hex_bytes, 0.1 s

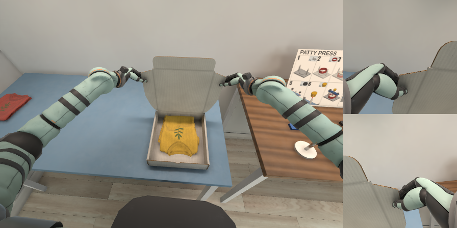R 221 423 515, -76 58 31, 38 0 93, 0, tips 12 34 105, 18 44 105, 3 46 107. L -119 423 544, 79 58 18, 22 -1 -97, 0, tips 12 -32 104, 17 -42 105, 4 -45 106. Base. Head 5 50. Camera 716, 0 78 63, 100 0 0

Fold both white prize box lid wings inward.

7FF7E07FD7527FF879FFF8008008008008008008008008007FE81E7FC894800793FFF800800800800800800800800800800800800800800
